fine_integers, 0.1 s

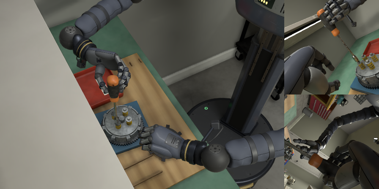R 590 -233 292, 66 75 -5, -76 65 -3, 27, tips 15 26 124, 21 68 125, 4 69 125, -13 69 122, -28 66 109. L 613 -91 180, 14 -60 -79, -19 76 -62, 13, tips 15 -27 124, 15 -66 125, 7 -43 74, -10 -40 66, -21 -39 60. Base. Camera 999 203 1117, -44 -36 -82, -63 78 0
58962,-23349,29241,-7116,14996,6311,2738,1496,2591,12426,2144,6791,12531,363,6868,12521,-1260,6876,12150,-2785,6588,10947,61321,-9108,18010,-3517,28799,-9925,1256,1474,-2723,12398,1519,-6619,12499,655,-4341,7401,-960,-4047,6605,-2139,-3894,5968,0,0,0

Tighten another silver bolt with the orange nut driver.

58788,-23419,29404,-6231,15277,5472,1220,1509,4706,11813,2060,5614,12212,413,6458,12449,-1216,6470,12058,-2773,6644,10941,61160,-9088,18085,-3509,28784,-9923,1262,1488,-2719,12396,1506,-6642,12498,647,-4327,7364,-962,-4033,6578,-2121,-3896,5978,2,-1,3
